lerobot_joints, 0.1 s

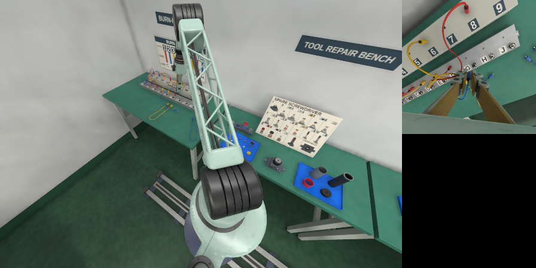R joints 43 63 60 13 58 -102, 816 -642 950, 12 15 -98, -79 61 0, 12. Torso joints 224. Base. Camera 23 147 1648, 36 -52 -78, -82 -57 0
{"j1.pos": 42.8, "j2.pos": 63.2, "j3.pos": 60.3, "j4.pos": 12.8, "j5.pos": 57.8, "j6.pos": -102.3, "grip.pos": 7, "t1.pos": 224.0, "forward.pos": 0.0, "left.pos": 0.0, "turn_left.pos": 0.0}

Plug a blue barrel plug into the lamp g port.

{"j1.pos": 46.2, "j2.pos": 64.4, "j3.pos": 60.6, "j4.pos": 22.2, "j5.pos": 57.5, "j6.pos": -104.6, "grip.pos": 0, "t1.pos": 224.0, "forward.pos": 0.2, "left.pos": 0.0, "turn_left.pos": 0.0}
